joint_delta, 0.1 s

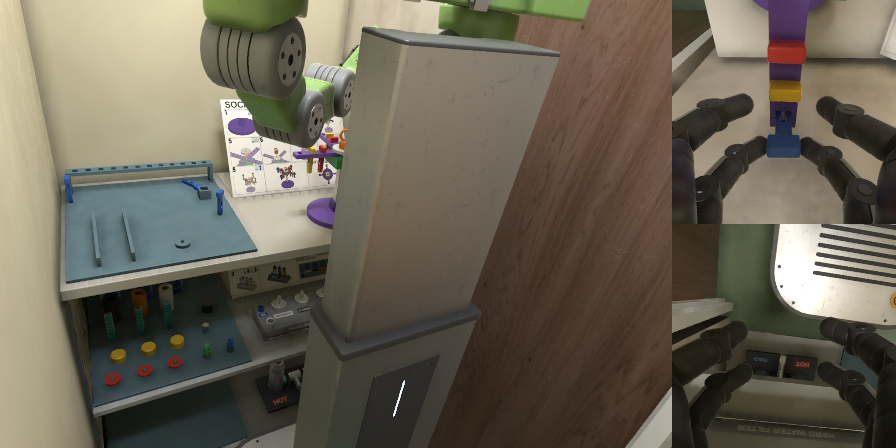R joints -4 -12 -11 85 155 88 58, 215 -186 610, -21 0 -98, -17 99 3, 50, tips 18 -33 147, 18 33 147, -18 33 147, -18 -33 147. L joints -50 47 36 27 147 123 9, 460 -320 1092, -2 -24 -97, 100 -1 -1, 44, tips 18 30 147, 18 -30 146, -18 -19 149, -18 19 149. Torso joints 779. Base. Camera -535 403 1469, 74 -46 -49, -46 -88 13

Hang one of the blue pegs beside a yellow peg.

R500500500500500500500501i500500500m500500500r500499500 L500482483516517470515499t500500500i500499500m500511497r500488496 B500500500
